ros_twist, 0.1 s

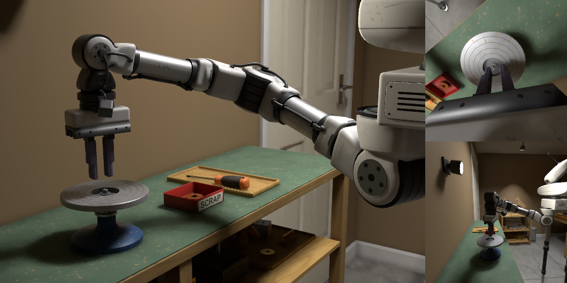R 718 229 148, 0 -1 -100, 29 96 -1, 20. Base. Camera -30 855 405, 60 -78 -21, -79 -61 -1

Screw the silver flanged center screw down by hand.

twist: {linear: {x: 0.011, y: -0.033, z: -0.010}, angular: {x: 0.01, y: 0.00, z: 1.93}}
gripper: {position: 0.020}
cmd_vel: {linear: {x: 0.000, y: 0.000}, angular: {z: 0.00}}
